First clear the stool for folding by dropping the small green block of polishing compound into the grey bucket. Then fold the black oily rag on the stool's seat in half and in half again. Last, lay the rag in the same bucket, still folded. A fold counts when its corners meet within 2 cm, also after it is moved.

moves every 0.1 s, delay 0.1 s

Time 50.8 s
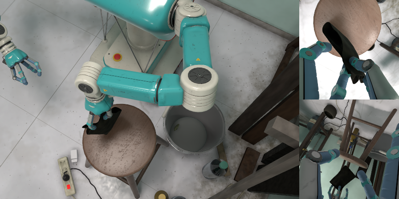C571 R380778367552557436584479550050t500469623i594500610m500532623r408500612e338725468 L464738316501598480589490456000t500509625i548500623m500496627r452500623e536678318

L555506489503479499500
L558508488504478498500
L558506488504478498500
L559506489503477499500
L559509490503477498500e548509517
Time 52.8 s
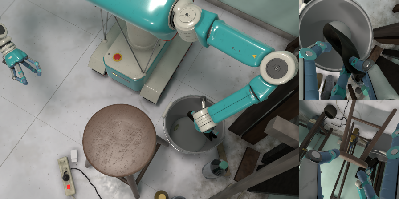C571 R380778367552557436584479550050t500469623i594500610m500532623r408500612e338725468 L557802324517597519564474572000t500509625i548500623m500496627r452500623e590698335

L498544508504500497500
L498541507503500497500
L498532505502500497500
L498522504502500498500
L499510502
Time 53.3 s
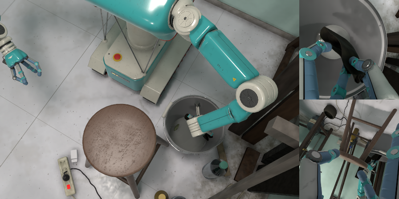C571 R380778367552557436584479550050t500469623i594500610m500532623r408500612e338725468 L556824328522594525562466571000t500509625i548500623m500496627r452500623e577711323

hold
L500499500
hold
hold
hold
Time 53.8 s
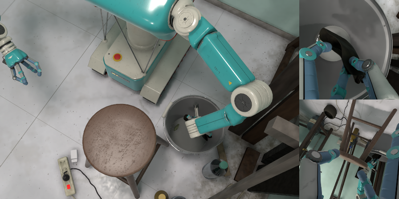C571 R380778367552557436584479550050t500469623i594500610m500532623r408500612e338725468 L556826328523594526562466571000t500509625i548500623m500496627r452500623e577712323

hold
hold
hold
hold
hold
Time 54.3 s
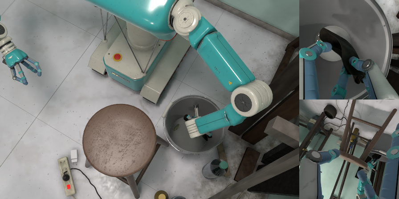C571 R380778367552557436584479550050t500469623i594500610m500532623r408500612e338725468 L556826328523594526562466571000t500509625i548500623m500496627r452500623e577712323

hold
hold
hold
hold
hold
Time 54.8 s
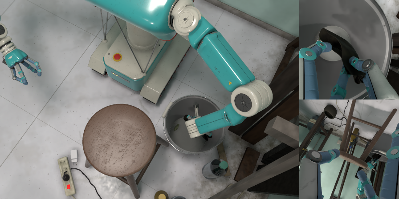C571 R380778367552557436584479550050t500469623i594500610m500532623r408500612e338725468 L556826328523594526562466571000t500509625i548500623m500496627r452500623e577712323

hold
hold
hold
L502508504501500499500
L503519507502500498500
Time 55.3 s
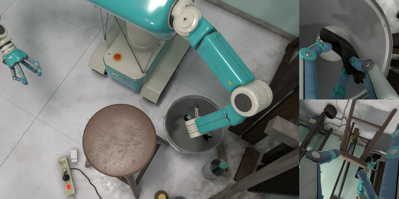C571 R380778367552557436584479550050t500469623i594500610m500532623r408500612e338725468 L556826328523594526562465571000t500509625i548500623m500496627r452500623e576713322

L504527509502500498500
L505530510502500498500
L506531511502500498500
L505531511503500498500
L505531510503500497500
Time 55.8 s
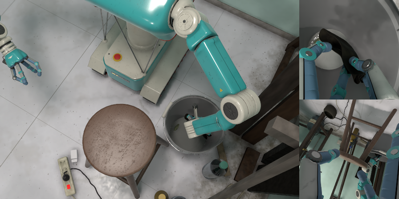C571 R380778367552557436584479550050t500469623i594500610m500532623r408500612e338725468 L558842334526592530560460569000t500509625i548500623m500496627r452500623e569727319

L505531510502500497500e484530500
L504529508e486527502
L502527506e488525503
L499524503
L496522500499500502500
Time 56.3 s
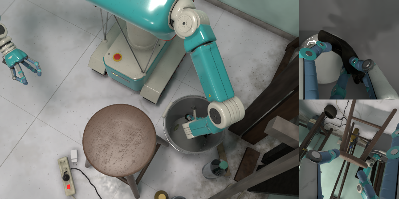C571 R380778367552557436584479550050t500469623i594500610m500532623r408500612e338725468 L560859338529590533559456568000t500509625i548500623m500496627r452500623e562742320

L492520495496500504500
L490518493495500504500
L489517492494500505500
L489516492494500505500
L489515493493500506500
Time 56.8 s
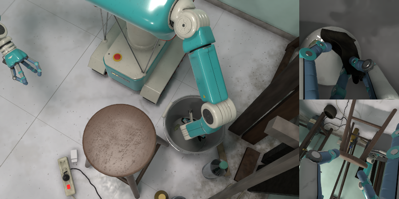C571 R380778367552557436584479550050t500469623i594500610m500532623r408500612e338725468 L555870335523594526562465571000t500509625i548500623m500496627r452500623e559750323

L489515492493500507500
L489515492492500507500
L490515493491500508500
L490515494491500508500
L490515494492500508500
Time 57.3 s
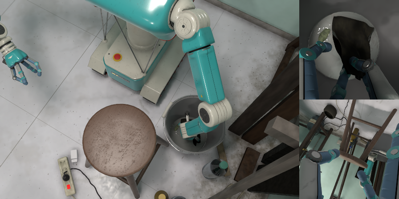C571 R380778367552557436584479550050t500469623i594500610m500532623r408500612e338725468 L549879330510599512565484574000t500509625i548500623m500496627r452500623e558756326

L489515494492500508500
L490515494491500508500
L491514494491500508500
L491513494491500507500
L492512494493500506500
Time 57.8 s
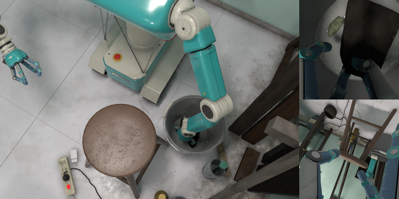C571 R380778367552557436584479550050t500469623i594500610m500532623r408500612e338725468 L544887326497600496565505575000t500509625i548500623m500496627r452500623e564765335

L494509496494500505500
L497504497
hold
L499499499499500501500
hold
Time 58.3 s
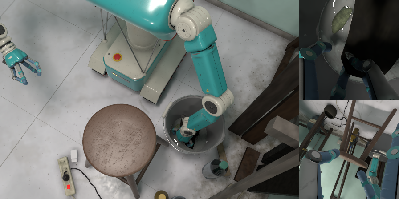C571 R380778367552557436584479550050t500469623i594500610m500532623r408500612e338725468 L542891325491599489565514575000t500509625i548500623m500496627r452500623e565768340

hold
hold
hold
hold
L500498499
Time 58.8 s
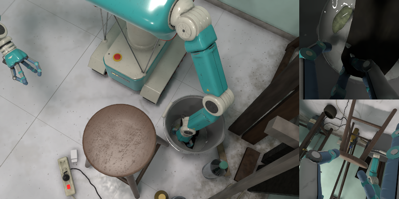C571 R380778367552557436584479550050t500469623i594500610m500532623r408500612e338725468 L541891325491599489565514575000t500509625i548500623m500496627r452500623e566769340

hold
hold
hold
hold
hold
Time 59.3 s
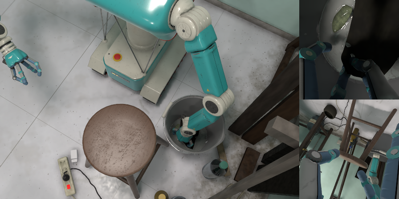C571 R380778367552557436584479550050t500469623i594500610m500532623r408500612e338725468 L542890324491599489565514575000t500509625i548500623m500496627r452500623e566768340

hold
hold
hold
hold
hold
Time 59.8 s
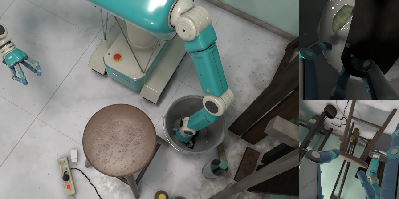C571 R380778367552557436584479550050t500469623i594500610m500532623r408500612e338725468 L542890324491599489565514575000t500509625i548500623m500496627r452500623e566768340

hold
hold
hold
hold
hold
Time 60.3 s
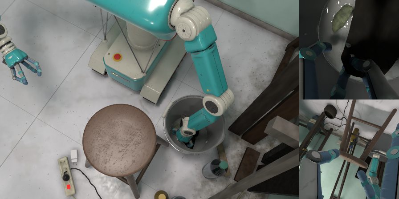C571 R380778367552557436584479550050t500469623i594500610m500532623r408500612e338725468 L541890324491599489565514575000t500509625i548500623m500496627r452500623e566768340

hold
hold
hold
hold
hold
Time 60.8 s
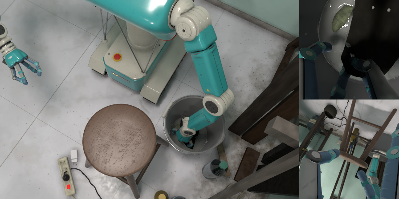C571 R380778367552557436584479550050t500469623i594500610m500532623r408500612e338725468 L542890324491599489565514575000t500509625i548500623m500496627r452500623e566768340

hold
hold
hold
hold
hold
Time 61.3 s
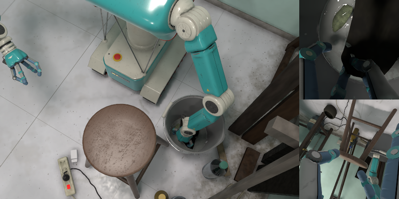C571 R380778367552557436584479550050t500469623i594500610m500532623r408500612e338725468 L542890324491599489565514575000t500509625i548500623m500496627r452500623e566768340

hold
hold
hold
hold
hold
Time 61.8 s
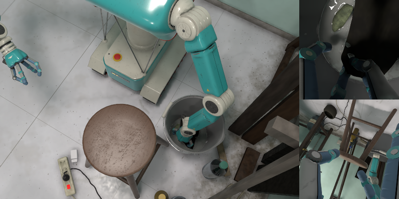C571 R380778367552557436584479550050t500469623i594500610m500532623r408500612e338725468 L542890324491599489565514575000t500509625i548500623m500496627r452500623e566768340

Lt500500498m500503499
Lt500504499m500496501
Lt500504499
Lt500504499
Lt500504499
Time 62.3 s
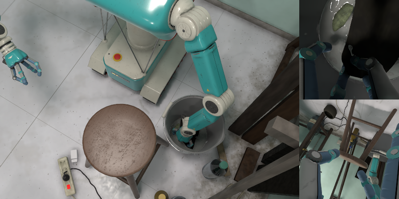C571 R380778367552557436584479550050t500469623i594500610m500532623r408500612e338725468 L541890324491599489565514575004t500513624i548500623m500495627r452500623e566768340

Lt500504499
Lt500505499m500496501
Lt500506500
Lt500507500m500496501
Lm500496501
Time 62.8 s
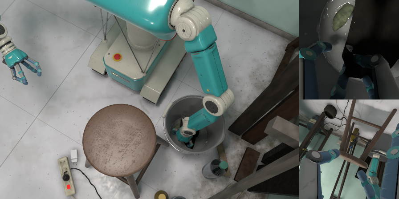C571 R380778367552557436584479550050t500469623i594500610m500532623r408500612e338725468 L541891324491599489565514575010t500520623i548500623m500497627r452500623e566768340

hold
Lm500496501
hold
Lm500496501
hold
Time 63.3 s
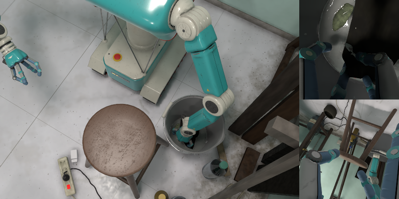C571 R380778367552557436584479550050t500469623i594500610m500532623r408500612e338725468 L541891324491599489565514575013t500524623i548500623m500498626r452500623e566768340

Lm500496501
hold
Lm500496501
hold
Lm500496501
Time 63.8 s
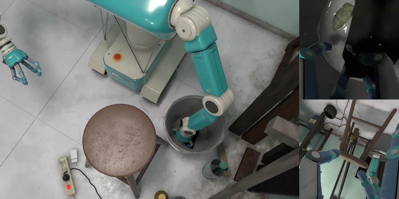C571 R380778367552557436584479550050t500469623i594500610m500532623r408500612e338725468 L541891324491599489565514575013t500524623i548500623m500498626r452500623e566768340

hold
Lm500496501
hold
Lm500496501
hold
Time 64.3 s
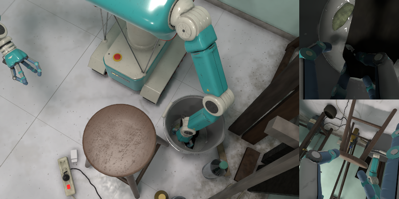C571 R380778367552557436584479550050t500469623i594500610m500532623r408500612e338725468 L541891324491599489565514575012t500524623i548500623m500499626r452500623e566768340

Lm500496501
hold
Lm500496501
hold
Lm500496501
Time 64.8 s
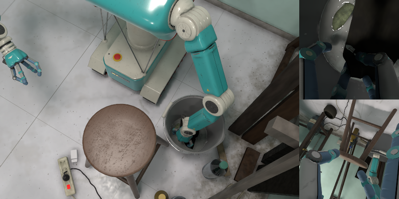C571 R380778367552557436584479550050t500469623i594500610m500532623r408500612e338725468 L541891324491599489565514575011t500524623i548500623m500500625r452500623e566768340

hold
Lm500497501
hold
hold
hold
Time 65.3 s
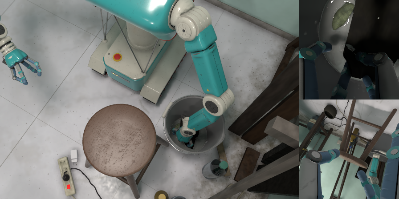C571 R380778367552557436584479550050t500469623i594500610m500532623r408500612e338725468 L541891324491599489565514575010t500524623i548500623m500501625r452500623e566768340

Lm500497501
hold
hold
hold
hold
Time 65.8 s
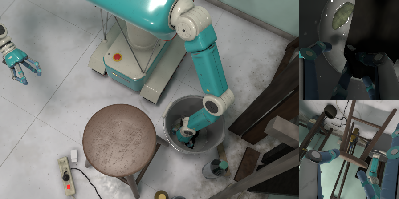C571 R380778367552557436584479550050t500469623i594500610m500532623r408500612e338725468 L541891324491599489565514575008t500524623i548500623m500503624r452500623e566768340

Lm500497501
hold
hold
hold
hold
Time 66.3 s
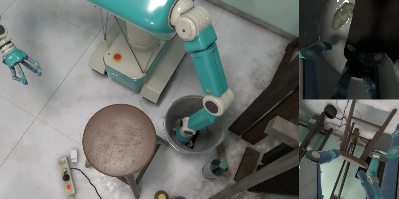C571 R380778367552557436584479550050t500469623i594500610m500532623r408500612e338725468 L541891324491599489565514575007t500525623i548500623m500504624r452500623e566768340

hold
hold
hold
hold
hold
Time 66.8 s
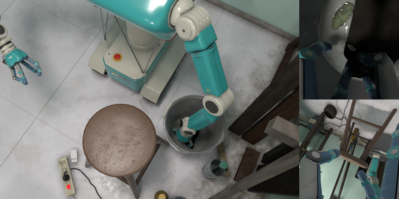C571 R380778367552557436584479550050t500469623i594500610m500532623r408500612e338725468 L541891324491599489565514575007t500525623i548500623m500504624r452500623e566768340

hold
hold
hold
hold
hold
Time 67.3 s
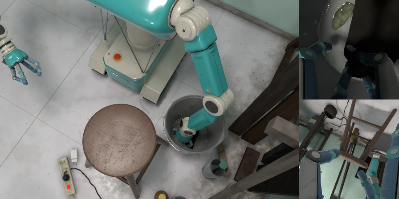C571 R380778367552557436584479550050t500469623i594500610m500532623r408500612e338725468 L541891324491599489565514575007t500525623i548500623m500504624r452500623e566768340

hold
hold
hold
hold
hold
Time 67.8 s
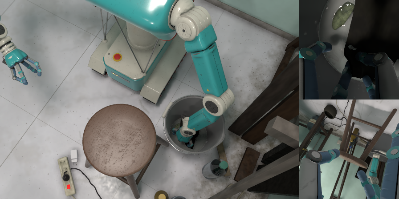C571 R380778367552557436584479550050t500469623i594500610m500532623r408500612e338725468 L541891324491599489565514575007t500525623i548500623m500504624r452500623e566768340

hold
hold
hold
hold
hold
